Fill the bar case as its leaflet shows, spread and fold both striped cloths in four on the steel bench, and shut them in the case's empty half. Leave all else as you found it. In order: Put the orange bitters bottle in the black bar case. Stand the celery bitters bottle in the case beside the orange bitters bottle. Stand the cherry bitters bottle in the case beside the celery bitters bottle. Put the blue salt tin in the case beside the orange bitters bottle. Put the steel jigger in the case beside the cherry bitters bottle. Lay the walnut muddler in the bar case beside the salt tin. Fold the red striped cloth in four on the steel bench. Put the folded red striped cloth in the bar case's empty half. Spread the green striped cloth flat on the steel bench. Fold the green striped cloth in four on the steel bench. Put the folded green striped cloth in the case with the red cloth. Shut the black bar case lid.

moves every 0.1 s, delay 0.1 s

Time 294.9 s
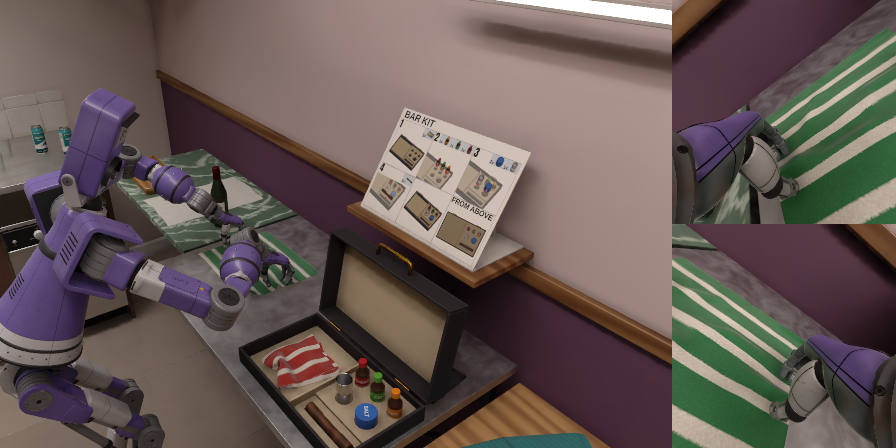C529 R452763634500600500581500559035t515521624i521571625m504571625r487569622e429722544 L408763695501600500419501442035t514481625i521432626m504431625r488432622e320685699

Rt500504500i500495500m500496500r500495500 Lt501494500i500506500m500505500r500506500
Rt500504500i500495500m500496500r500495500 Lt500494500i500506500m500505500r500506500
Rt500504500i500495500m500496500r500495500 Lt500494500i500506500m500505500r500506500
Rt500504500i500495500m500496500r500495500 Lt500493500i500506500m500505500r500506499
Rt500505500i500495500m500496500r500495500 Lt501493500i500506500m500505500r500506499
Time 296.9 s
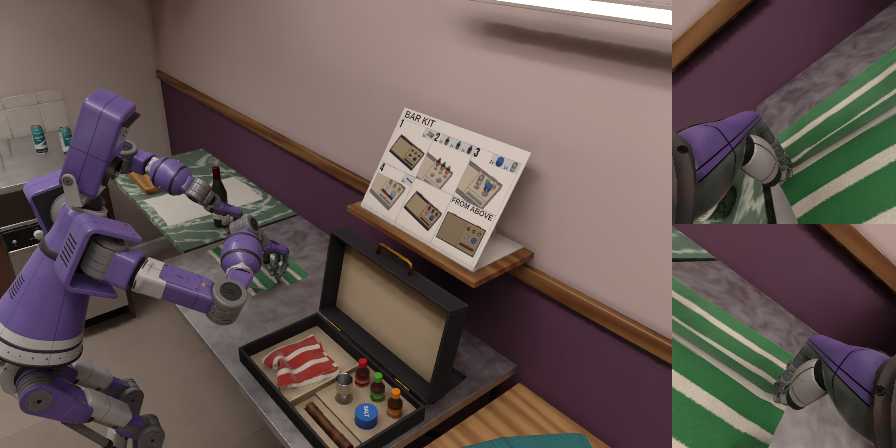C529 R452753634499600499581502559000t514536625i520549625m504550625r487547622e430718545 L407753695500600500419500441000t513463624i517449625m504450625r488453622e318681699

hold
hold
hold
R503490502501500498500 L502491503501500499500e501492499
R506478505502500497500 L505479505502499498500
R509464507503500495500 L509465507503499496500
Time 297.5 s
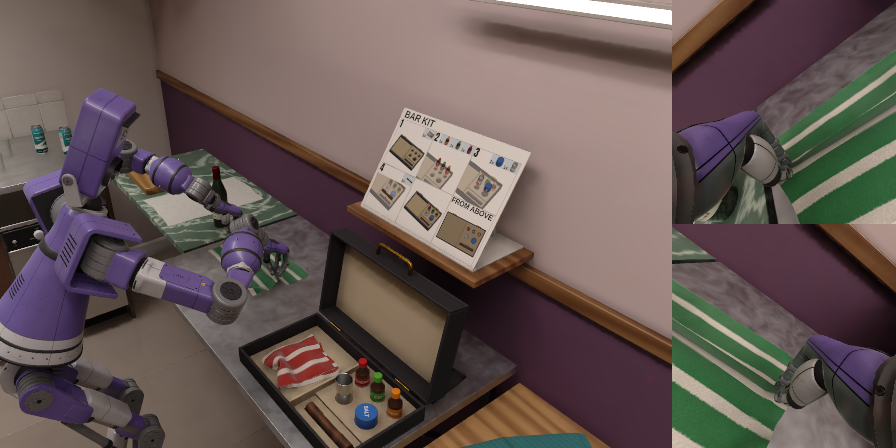C529 R452750634500600500581500559000t514537625i520550626m504550625r487547622e431717546 L408750695501600501419502441000t513463624i517449625m504450625r488453622e318678699

R512457510504499494500e508482507 L511457509504500494500
R517455514505499493500e508480510 L516455514505500493500
R523458518506500492500 L521458518505499493500
R529467523506500492500 L528466522505499493500e512488495
R532476526505499493500 L531475525505500494500
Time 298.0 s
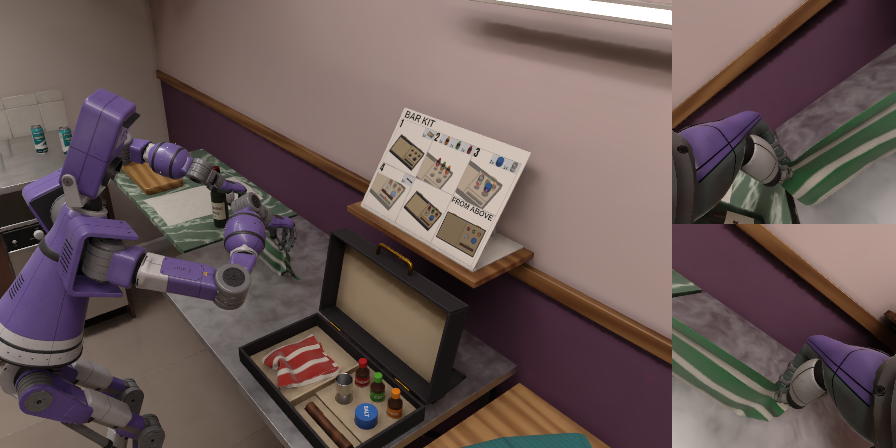C529 R462729642512599508580485558000t514537625i520550626m504550625r487547622e434708553 L417729702512599509421515441000t513463624i517449626m504450625r488453622e319671698

R528484523504499494500 L528483523504500495500
R521489518504500495500 L520489517503499496500
R512494510 L511495509
L504498503501500498500
hold
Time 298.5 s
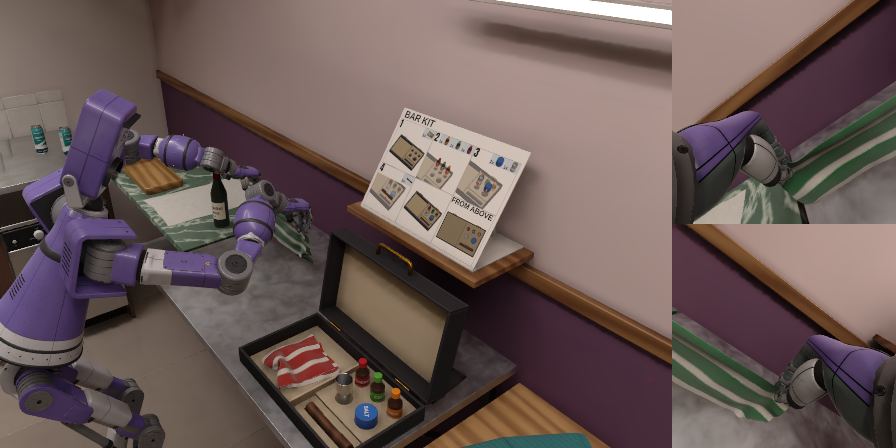C529 R473722651519597514578476558000t514537625i520550626m504550625r487547622e434706560 L428722711518597514422523441000t513463624i517449626m504450625r488453622e325671696

hold
hold
hold
hold
hold
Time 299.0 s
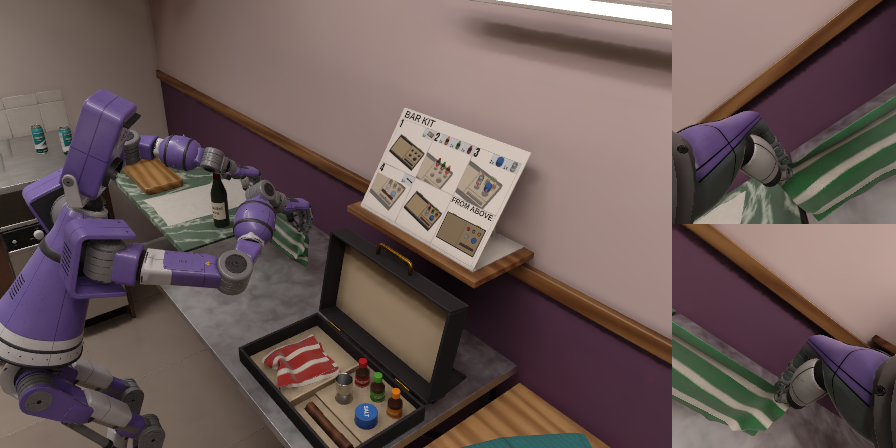C529 R473722651519597514578476558000t514537625i520550626m504550625r487547622e434706559 L428722711519597514422524442000t513463624i517449626m504450625r488453622e325671696

hold
L500500501
hold
hold
hold
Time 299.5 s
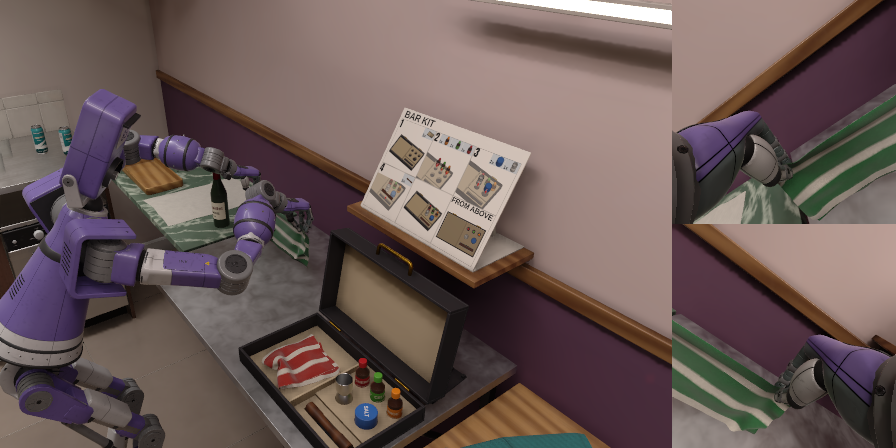C529 R473722651519597514578476558000t514537625i520550626m504550625r487547622e434706559 L428722711519597514422524442000t513463624i517449626m504450625r488453622e325671696

hold
hold
hold
hold
hold
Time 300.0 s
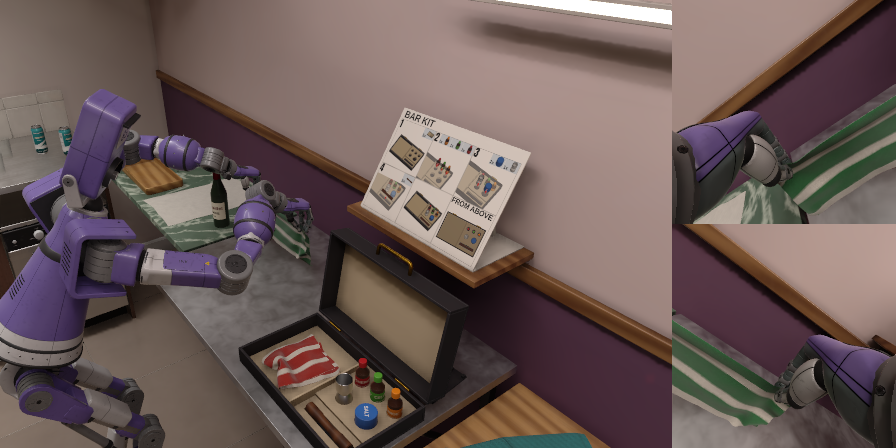C529 R473722651519597514578476558000t514537625i520550626m504550625r487547622e434706559 L428722711519597514422524442000t513463624i517449626m504450625r488453622e325671696

hold
hold
hold
hold
hold
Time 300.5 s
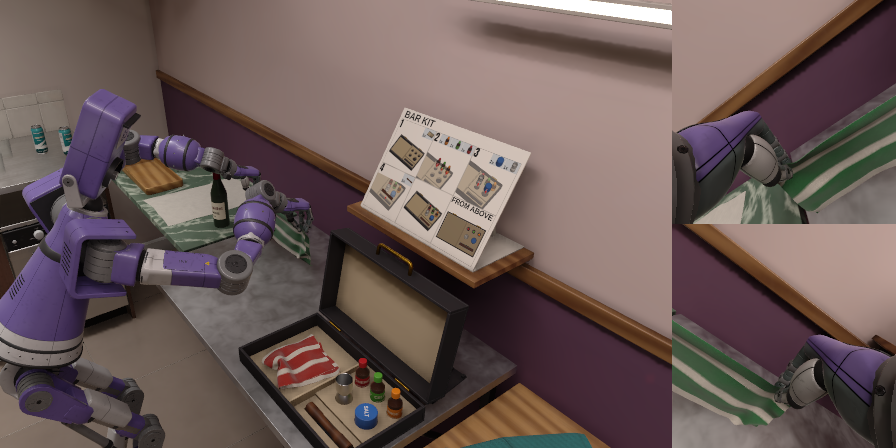C529 R473722651519597514578476558000t514537625i520550626m504550625r487547622e434706559 L428722711519597514422524442000t513463624i517449626m504450625r488453622e325671696

hold
hold
hold
hold
hold
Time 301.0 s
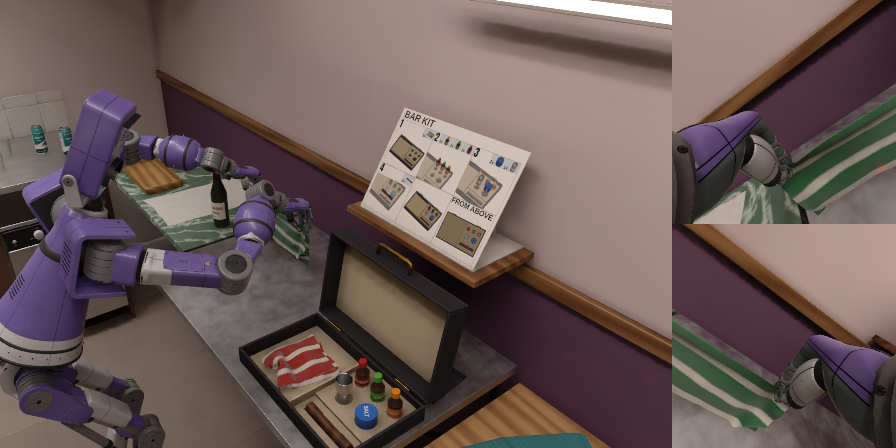C529 R473722651519597514578476558000t514537625i520550626m504550625r487547622e434706559 L428722711519597514422524442000t513463624i517449626m504450625r488453622e325671696

hold
hold
hold
hold
hold
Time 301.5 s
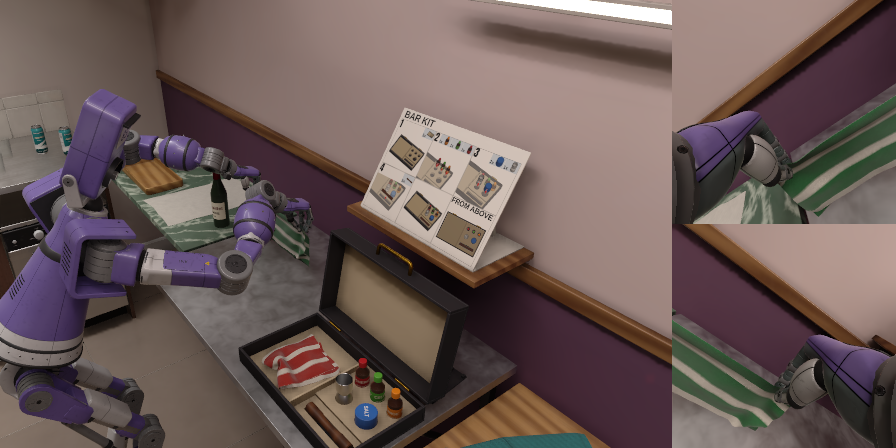C529 R473722651519597514578476558000t514537625i520550626m504550625r487547622e434706559 L428722711519597514422524442000t513463624i517449626m504450625r488453622e325671696

hold
hold
hold
hold
hold
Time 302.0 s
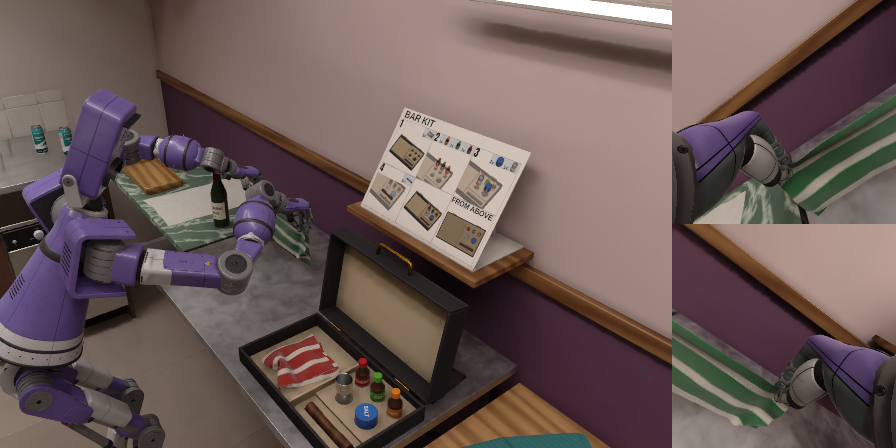C529 R473722651519597514578476558000t514537625i520550626m504550625r487547622e434706559 L428722711519597514422524442000t513463624i517449626m504450625r488453622e325671696

hold
R499500499 L499500499
R492501494 L492500494499500501500
R484501488499500502500 L484500489499500502500
R474500481498499503500e502500482 L474500481498500503500e481494504
R467500475497500504500e502500479 L467501476498500503500e476493504
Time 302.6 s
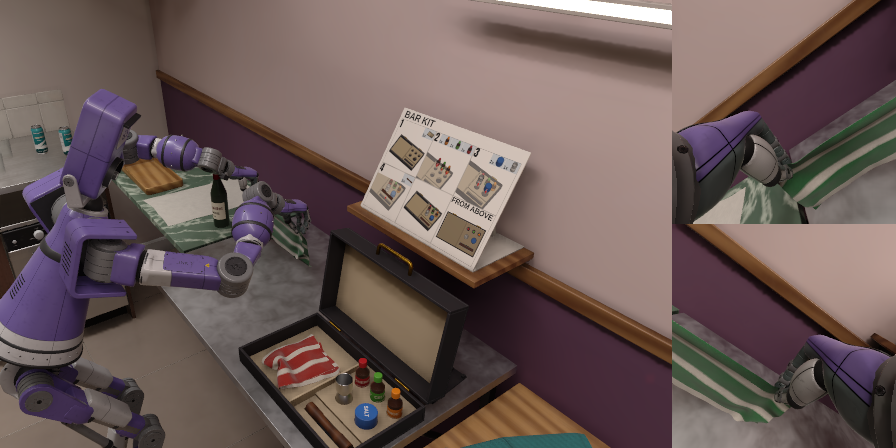C529 R468722648518597514578477558000t514537625i520550626m504550625r487547622e434707555 L424722708518598513422522441000t513463624i517449626m504450625r488453622e320670697

R463502472497500504500e501502478 L463501473497500504500e473495504
R462502473497500504500e500503480 L462502472497500505500e474497504
R463501473497500504500 L463501473497500505500e475498503
R463502473496500505500 L463502473497500504500e475498502
R464502473496500505500 L463502473496500504500e477500501
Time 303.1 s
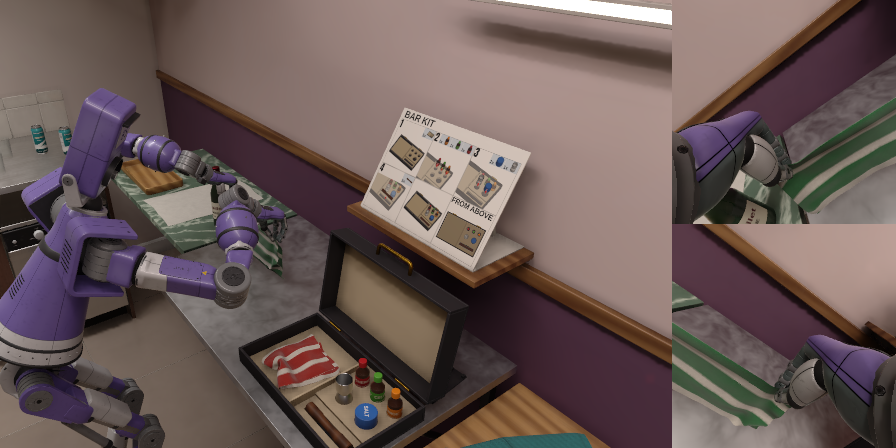C529 R449723634512599509579485559000t514537625i520550626m504550625r487547622e435708545 L404723694511599509421515440000t513463625i517449625m504450625r488453622e306669699

R464502473496499505500 L464502473496500505500e480498500
R471507478495499506500 L471507479496501507500
R480512485494500507500 L481512486495501508500
R498514498495500507500 L497515498495500507500
R513513510496500506500 L512514509496500505500
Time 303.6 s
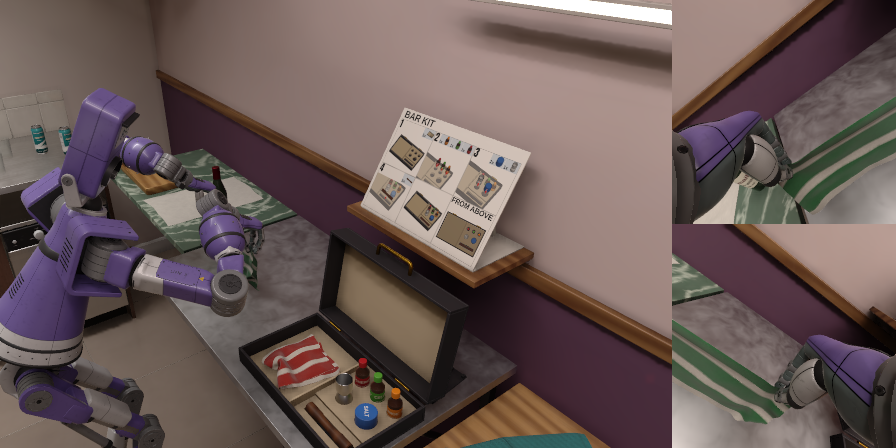C529 R434726623503600502580497560000t514537625i520550626m504550625r487547622e434709541 L390726683502600502420503440000t513463625i517449625m504450625r488453622e301669699

R520513515497500504500 L520513515497500504500
R521511516498500503500 L521511516498500503500
R518508513499500502500 L518507513498500502500
R513505509499500501500 L513505509
R507503505 L507502505
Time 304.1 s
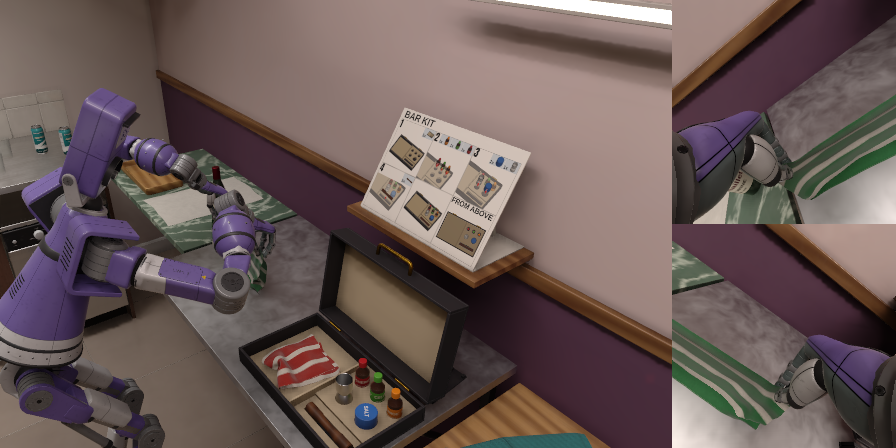C529 R443732629496600497580505560000t514537625i520550626m504550625r487547622e434710546 L399732690496600497420495440000t513463625i517449625m504450625r488453622e309671699

L502501502500500500500
hold
hold
hold
hold
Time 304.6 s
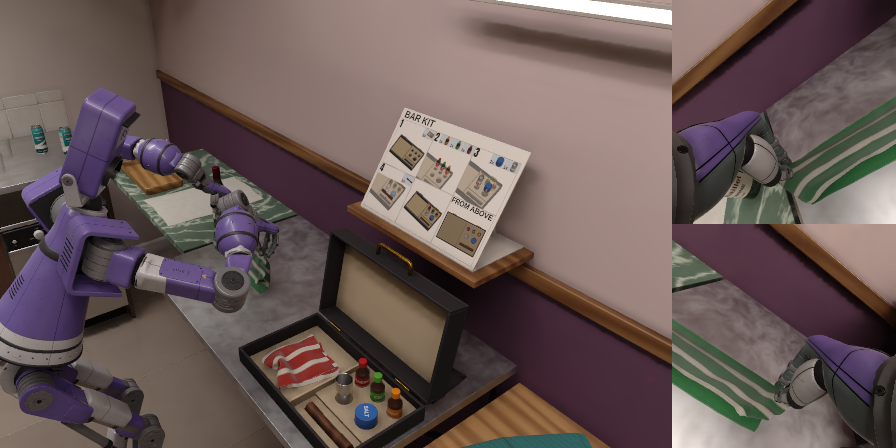C529 R444732630496600497580505560000t514537625i520550626m504550625r487547622e434710546 L400732690496600497420495440000t513463625i517449625m504450625r488453622e310671699

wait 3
L499500500
R497501498 L497502498
R494503495 L494503495501500500500e496497500
R492506493 L491507494
R493509494 L492509494500500500500
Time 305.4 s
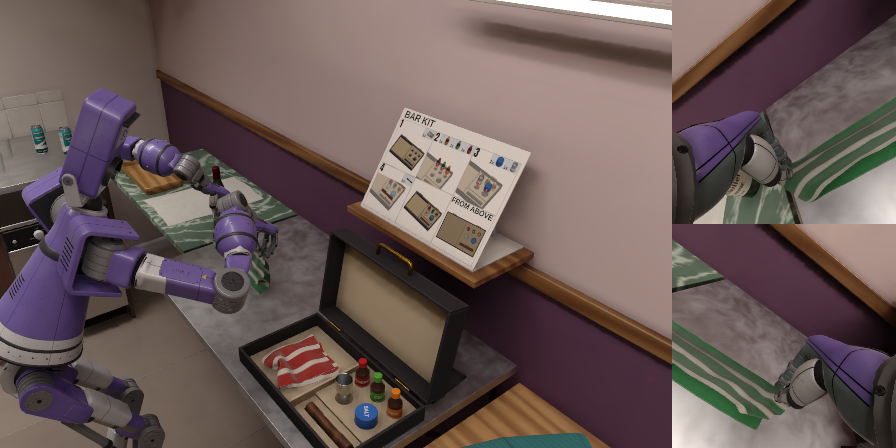C529 R443733629496600497580505560000t514537625i520550626m504550625r487547622e433711545 L398733689496600497420495440000t513463625i517449625m504450625r488453622e309670699

R503512502499500502500 L502512502498500502500
R515514511497500504500 L514514510497500504500
R522518517495500507500 L522518516495500506500
R524521518494500508500 L524522518495500507500
R524526517494500508500e499499523 L524526518494500508500
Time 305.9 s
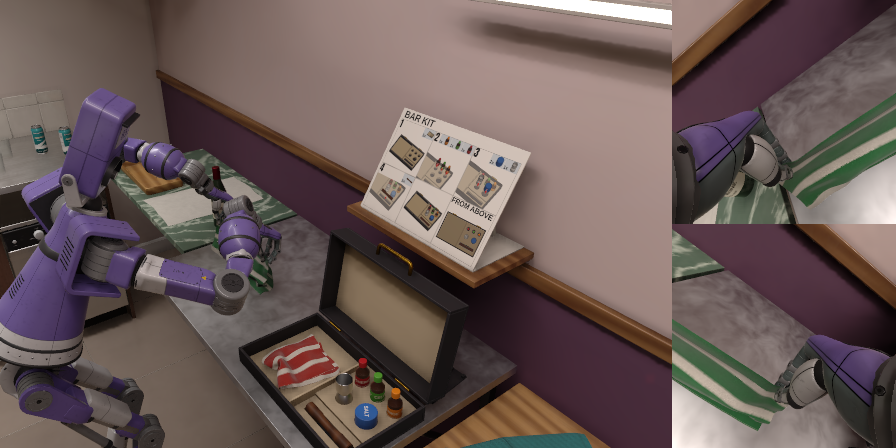C529 R448741632489599492579514559000t514537625i520550626m504550625r487547622e433713551 L403741693489599492421487441000t513463625i517449625m504450625r488453622e318674699

R524529517494500507500e498499525 L524529517494500509500
R524531517495500507500e496500527 L523531517494500508500
R523530517495500507500 L522530517495500507500
R522526516496500506500 L521526517496500506500
R521521515496500505500 L521521516497500505500
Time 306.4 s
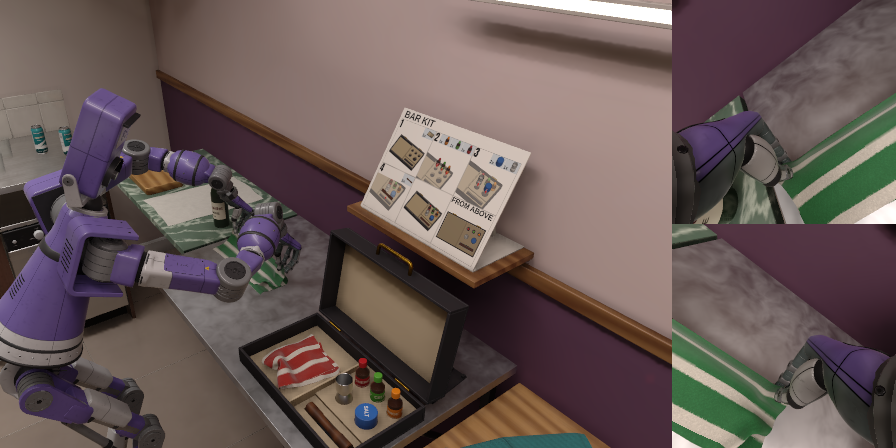C529 R459755641475595481576531557000t514537625i520550626m504550625r487547622e430712566 L414756701475595481424469443000t513463625i517449625m504450625r488453622e336683693

R518514513497500504500 L518515513497500504500
R513508510 L512509510
R506504505499500500500 L506504505500500501500
hold
hold
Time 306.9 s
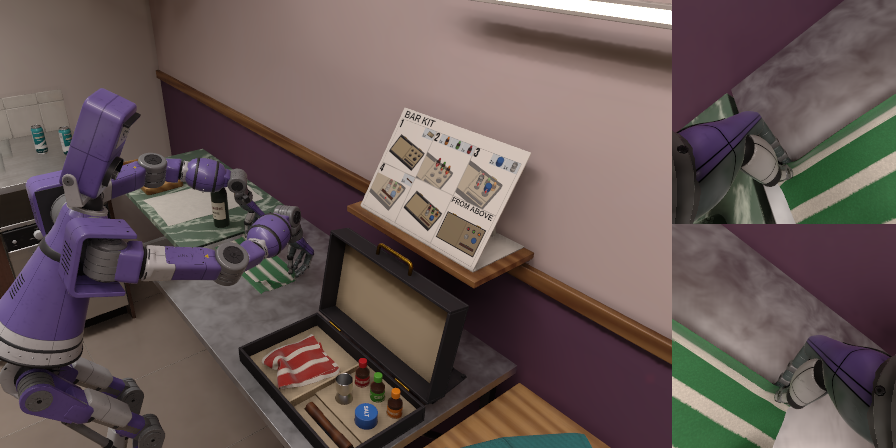C529 R465761646470593477574538555000t514537625i520550626m504550625r487547622e427709576 L421761706469593478426462445000t513463625i517449625m504450625r488453622e346689688

hold
hold
Rt503520492i500489496m501498499r500504500 Lt504479492i503513495m500504497r500499500
Rt502502498i501506501m500512501r499515502 Lt503491496i503503498m500496499r499492500
Rt501481500i501525502m500526502r499532502 Lt502504499i502489500m500488500r500485500
Rt501474500i500529501m500528501r499532500 Lt501510500i500485500m500487500r500483500
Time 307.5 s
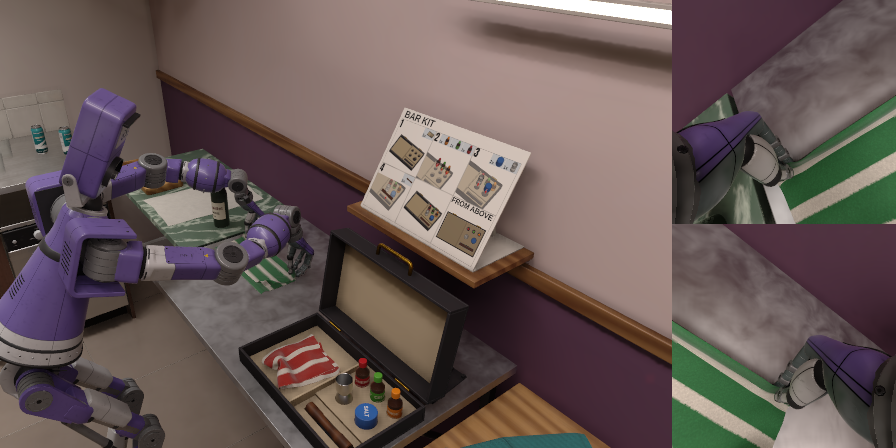C529 R465761646470593477575537555001t514538624i521552626m504556625r487556623e427709576 L420761706470593478426462445000t514463624i521448626m504447625r487448622e346689688

Rt500474500i500525498r501520498 Lt501512501i501484500m500487501
Rt500487500i500515498m500510499r501508498 Lt500508501i501492500m500493500r500494500
Ri500512498m500506499 Lt500503500m500498500
Ri500510498m500505499 Li500501500
Ri500509499
